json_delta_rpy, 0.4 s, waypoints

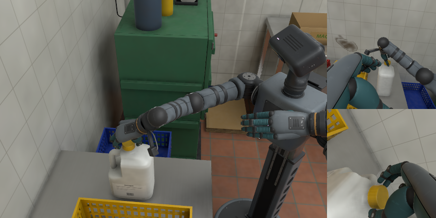R 602 -275 268, -23 -34 -91, 81 -58 1, 54, tips 15 12 125, 24 81 125, 6 81 126, -10 40 65, -21 40 59. L 343 62 472, -15 -73 -66, -87 41 -26, 96, tips 15 12 123, 21 -106 124, 4 -106 125, -13 -107 122, -28 -104 102. Camera 976 388 1073, -48 -59 -65, -77 64 -1

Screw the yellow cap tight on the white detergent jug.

{"right": {"position": {"x": -4.6, "y": -1.0, "z": -0.5}, "rotation": {"roll": 0.3, "pitch": 0.2, "yaw": 28.9}, "thumb": {"thumb_x": 0.0, "thumb_y": 0.2, "thumb_z": 0.0}, "index": {"index_x": 0.0, "index_y": 0.2, "index_z": 0.0}, "middle": {"middle_x": 0.0, "middle_y": 0.1, "middle_z": 0.0}, "ring": {"ring_x": 0.0, "ring_y": 0.1, "ring_z": -0.1}, "little": {"little_x": 0.1, "little_y": -0.5, "little_z": 0.5}}, "left": {"position": {"x": -0.2, "y": -1.3, "z": 0.1}, "rotation": {"roll": 0.1, "pitch": -0.1, "yaw": 0.0}}}
